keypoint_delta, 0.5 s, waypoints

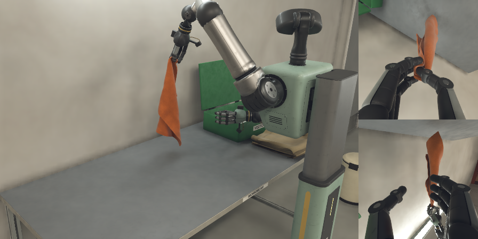R 220 617 1798, -100 1 4, -4 0 -100, 51, tips 0 -35 145, 23 33 147, 0 33 147, -23 33 147. L -15 305 1728, -28 93 26, -34 16 -93, 1, tips 0 4 142, 23 0 143, 0 -14 148, -23 -2 144. Base. Camera 814, 1 34 94, 100 -2 0

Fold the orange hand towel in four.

R500500500500500495500500504t500500500i500500500m500500500r500500500 L500500500502499504499500496t500489494i500500500m500516494r500503498 B500500500
